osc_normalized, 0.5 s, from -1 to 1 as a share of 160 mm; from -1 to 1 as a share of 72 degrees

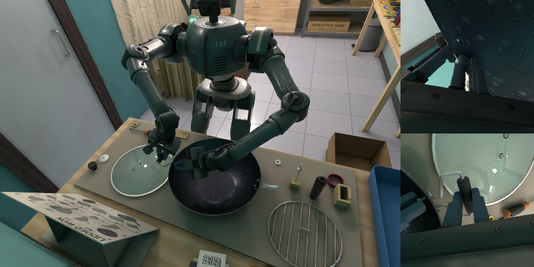R 531 -49 109, 0 -33 -94, 0 -94 33, 17. L 546 27 98, 4 -88 -47, 62 39 -68, 7. Base. Camera 951 367 748, -63 -35 -69, -39 91 -10

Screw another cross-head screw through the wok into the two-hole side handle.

[-0.021, -0.005, 0.008, 0.000, 0.000, 0.000, 1.00, 0.000, 0.000, 0.000, 0.000, 0.000, 0.000, 0.90, 0.000, 0.000, 0.000]
